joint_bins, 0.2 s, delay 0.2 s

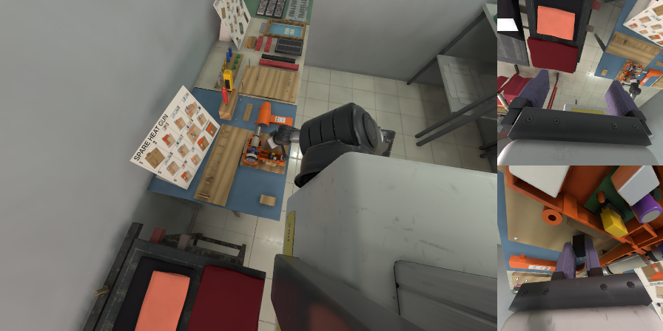R joints -51 24 23 110 21 -52 44, 118 -522 900, 23 -25 -94, 74 67 0, 19. L joints 124 32 -94 101 121 -99 70, 454 119 1521, 0 0 -100, 0 -100 0, 94. Torso joints 588. Base. Head -80 69. Camera 170 -55 1711, 6 -36 -93, -98 -17 0

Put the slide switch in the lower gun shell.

129 131 127 126 133 126 127 0 128 128 128 128 128 128 128 255 128 128 128 128 128 128
